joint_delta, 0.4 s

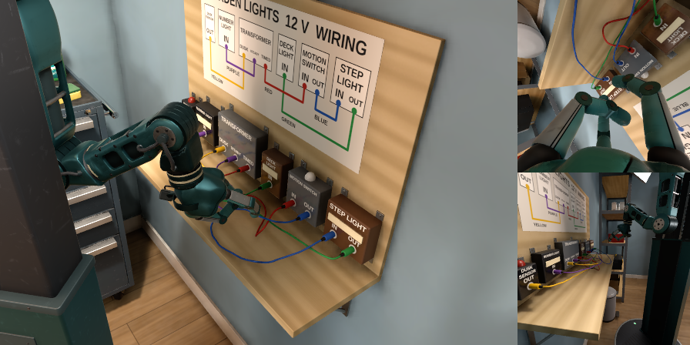R joints 96 -8 131 0 -113 -51, 120 -327 147, 44 -58 -69, 56 -42 71, 34, tips 0 29 106, 20 12 153, -21 12 152. Torso joints 831. Base. Camera -538 -442 690, 82 11 -56, 15 -99 3

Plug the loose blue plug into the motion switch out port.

done
